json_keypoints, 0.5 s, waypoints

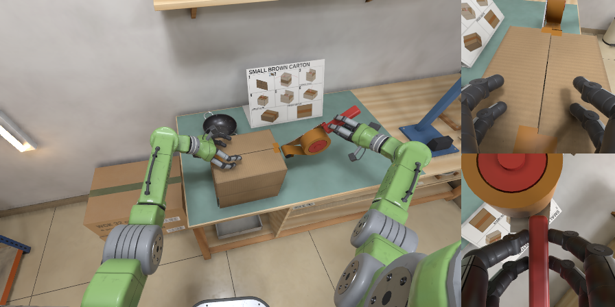R 676 -437 1005, 84 45 -29, -12 69 71, 15, tips 18 -15 146, 18 16 146, -18 16 145, -18 -15 145. L 621 -42 951, 25 -79 -57, -95 -30 -1, 80, tips 18 48 147, 18 -48 147, -18 -47 146, -18 48 147. Base. Head -4 52. Camera 109 -8 1594, 61 -4 -79, -7 -100 0
{"right": {"points": [574.9, -491.2, 1040.4, 678.2, -449.2, 992.7, 674.1, -425.2, 1017.5], "thumb": [18.4, -14.5, 145.7], "index": [18.4, 16.2, 145.8], "middle": [-18.4, 15.5, 145.3], "ring": [-18.4, -15.3, 145.1]}, "left": {"points": [591.1, 52.8, 1018.9, 573.3, -56.5, 950.8, 668.8, -26.6, 951.4], "thumb": [18.4, 48.2, 146.8], "index": [18.4, -47.9, 146.7], "middle": [-18.4, -47.2, 146.3], "ring": [-18.4, 48.5, 146.6]}, "base": [0.0, 0.0, 0.000], "head": [-0.068, 0.905]}

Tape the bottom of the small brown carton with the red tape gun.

{"right": {"points": [570.1, -466.0, 1019.4, 671.3, -411.2, 984.0, 669.4, -400.4, 1001.3], "thumb": [18.4, 18.4, 124.7], "index": [19.4, -28.8, 115.8], "middle": [-17.4, -28.2, 115.6], "ring": [-17.4, 29.6, 112.2]}, "left": {"points": [589.3, 52.8, 1004.9, 570.8, -56.1, 936.4, 666.1, -26.4, 936.2], "thumb": [18.4, 48.6, 146.9], "index": [18.4, -48.2, 146.7], "middle": [-18.4, -48.3, 147.2], "ring": [-18.4, 48.5, 146.8]}, "base": [0.0, -0.1, -0.001]}
